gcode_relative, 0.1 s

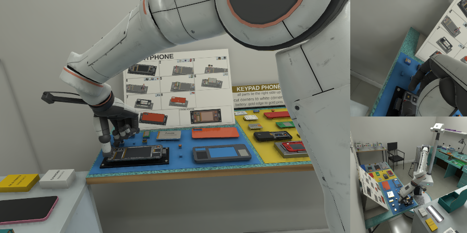R 674 -212 18, -3 6 -100, 38 -92 -7, 14, tips 23 42 152, 24 92 156, 9 62 105, -14 57 93, -30 56 84. Camera 199 216 378, 47 -79 -39, -87 -48 -6

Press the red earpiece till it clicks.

G91 G1 X-0.4 Y0.6 Z-3.6 A0.0 B0.0 C0.0 S13.7
